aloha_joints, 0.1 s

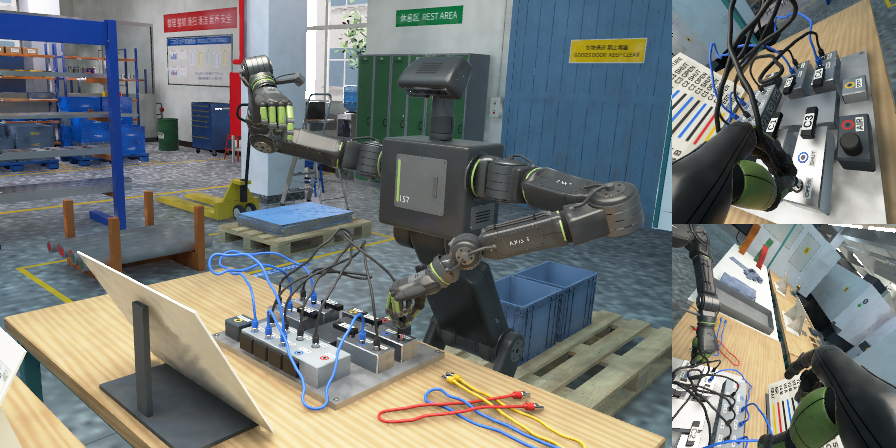R joints 105 52 -63 96 122 -77 -15, 434 -144 473, 8 25 -97, 33 91 26, 49, tips 15 3 124, 15 90 125, 6 44 74, -10 40 66, -21 39 59. L joints 92 73 -119 130 73 -27 7, 344 171 98, -2 -13 -99, -58 81 -9, 0, tips 15 -45 122, 23 -52 124, 6 -49 122, -10 -42 56, -22 -41 51. Torso joints 455. Base. Camera 1345 978 612, -68 -70 -23, -72 69 3
[1.605, 1.276, -2.070, 2.276, 1.275, -0.469, 0.129, 0.00, 0.015, -0.045, 0.122, 0.023, -0.052, 0.124, 0.006, -0.049, 0.122, -0.010, -0.042, 0.056, -0.022, -0.041, 0.051, 1.834, 0.913, -1.108, 1.673, 2.122, -1.340, -0.270, 0.51, 0.015, 0.003, 0.124, 0.015, 0.090, 0.125, 0.006, 0.044, 0.074, -0.010, 0.040, 0.066, -0.021, 0.039, 0.059, 0.455, 0.000, 0.000, 0.000]

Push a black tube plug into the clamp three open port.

[1.581, 1.264, -2.084, 2.257, 1.245, -0.466, 0.140, 0.00, 0.016, -0.045, 0.122, 0.022, -0.050, 0.124, 0.006, -0.052, 0.124, -0.010, -0.043, 0.056, -0.021, -0.041, 0.051, 1.835, 0.909, -1.108, 1.668, 2.122, -1.342, -0.271, 0.51, 0.016, 0.004, 0.124, 0.015, 0.090, 0.125, 0.006, 0.044, 0.074, -0.010, 0.040, 0.066, -0.021, 0.039, 0.059, 0.454, 0.000, 0.000, 0.000]
